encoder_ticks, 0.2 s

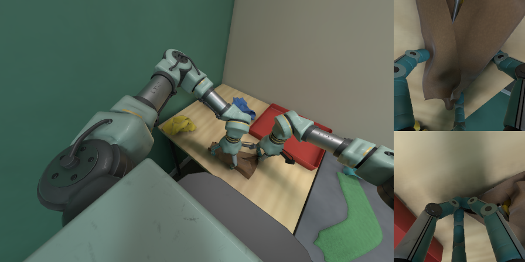R joints 82 8 -102 78 -122 90 100, 522 3 18, 0 -1 -100, -56 83 0, 1, tips 0 -1 147, 3 8 147, -13 6 144. L joints 93 31 -121 116 -122 74 -57, 417 141 18, 1 0 -100, -55 -84 -1, 104, tips 0 60 147, 52 -30 147, -52 -30 147. Torso joints 361. Base. Camera 86 50 590, 49 41 -77, 64 -77 0
2983,2142,886,2933,661,3074,3189,1,0,-1,147,3,8,147,-13,6,144,3110,2399,677,3365,659,2895,1398,104,0,60,147,52,-30,147,-52,-30,147,361,0,0,2048

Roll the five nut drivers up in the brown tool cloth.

2983,2142,886,2932,661,3074,3189,2,0,10,141,-9,-5,138,-6,3,140,3116,2400,679,3370,663,2899,1397,104,0,60,147,52,-30,147,-52,-30,147,361,0,0,2048
